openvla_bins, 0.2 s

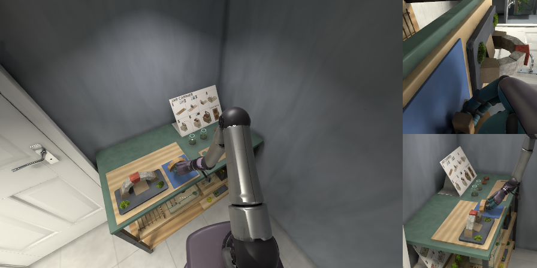R -136 213 914, -42 4 91, -83 39 -40, 14, tips 16 30 124, 24 59 126, 7 59 126, -10 42 56, -22 41 51. Camera 840, 0 -71 -71

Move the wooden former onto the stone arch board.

130 124 121 128 128 128 77 128 121 128 128 137 127 128 137 128 128 127 130 128 128 128
